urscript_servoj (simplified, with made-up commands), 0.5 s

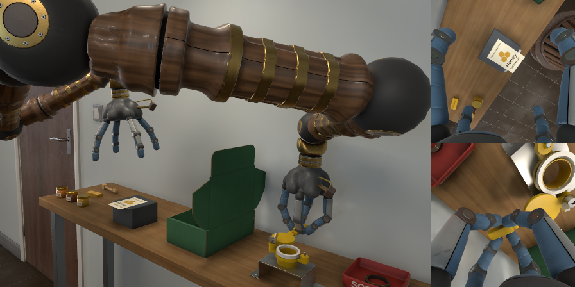R joints 28 83 -100 87 84 -76 -55, 735 -61 952, 1 6 -100, -43 90 5, 24, tips 0 -16 175, 13 -2 172, -6 28 180, -33 19 180. L joints -83 -64 106 137 83 -112 128, 423 464 1109, 9 -8 -99, 5 -99 9, 195, tips 0 110 179, 110 0 179, 0 -110 179, -110 0 179. Torso joints 403. Base. Camera 26 -686 1317, 55 82 -15, 84 -55 3
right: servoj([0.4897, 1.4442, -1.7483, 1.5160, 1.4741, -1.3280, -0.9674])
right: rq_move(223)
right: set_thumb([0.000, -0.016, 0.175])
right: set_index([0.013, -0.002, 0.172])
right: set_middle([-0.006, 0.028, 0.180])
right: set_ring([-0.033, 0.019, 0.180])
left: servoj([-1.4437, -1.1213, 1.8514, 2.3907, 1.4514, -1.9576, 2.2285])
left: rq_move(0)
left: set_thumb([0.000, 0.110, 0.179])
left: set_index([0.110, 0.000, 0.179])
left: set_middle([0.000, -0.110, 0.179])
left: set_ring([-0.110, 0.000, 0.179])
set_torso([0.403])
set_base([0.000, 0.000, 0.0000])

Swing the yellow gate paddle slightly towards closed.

right: servoj([0.4235, 1.4655, -1.7723, 1.4525, 1.4836, -1.3645, -1.4032])
right: rq_move(201)
right: set_thumb([0.000, -0.030, 0.179])
right: set_index([0.030, 0.000, 0.179])
right: set_middle([-0.003, 0.030, 0.179])
right: set_ring([-0.029, 0.003, 0.178])
left: servoj([-1.4443, -1.1218, 1.8522, 2.3887, 1.4523, -1.9576, 2.2274])
set_base([0.000, 0.000, -0.0021])
